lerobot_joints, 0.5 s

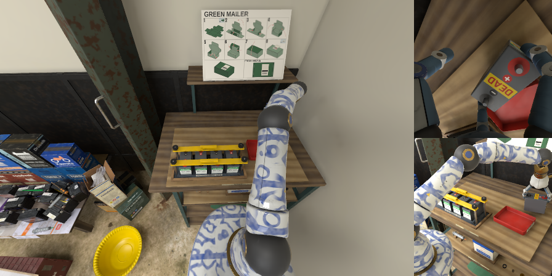R joints 8 56 -41 57 53 67 117, 687 -246 969, 34 10 -93, -90 -24 -36, 114, tips 0 -58 147, 60 33 146, -60 33 146. Torso joints 525. Base. Camera 21 147 1548, 67 -2 -74, -4 -100 0
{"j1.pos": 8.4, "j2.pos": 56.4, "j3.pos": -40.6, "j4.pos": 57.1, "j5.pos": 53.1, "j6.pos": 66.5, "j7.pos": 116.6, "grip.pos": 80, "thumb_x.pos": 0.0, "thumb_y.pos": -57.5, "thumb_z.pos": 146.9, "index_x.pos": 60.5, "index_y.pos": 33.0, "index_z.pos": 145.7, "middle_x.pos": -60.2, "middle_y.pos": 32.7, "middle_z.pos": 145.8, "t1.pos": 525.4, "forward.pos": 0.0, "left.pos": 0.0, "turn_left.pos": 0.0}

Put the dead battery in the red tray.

{"j1.pos": -0.8, "j2.pos": 47.0, "j3.pos": -47.4, "j4.pos": 73.1, "j5.pos": 51.0, "j6.pos": 63.6, "j7.pos": 120.1, "grip.pos": 70, "thumb_x.pos": 0.0, "thumb_y.pos": -57.7, "thumb_z.pos": 146.8, "index_x.pos": 4.7, "index_y.pos": 24.5, "index_z.pos": 136.7, "middle_x.pos": -4.0, "middle_y.pos": 24.8, "middle_z.pos": 136.8, "t1.pos": 526.2, "forward.pos": 0.0, "left.pos": 0.0, "turn_left.pos": 0.0}
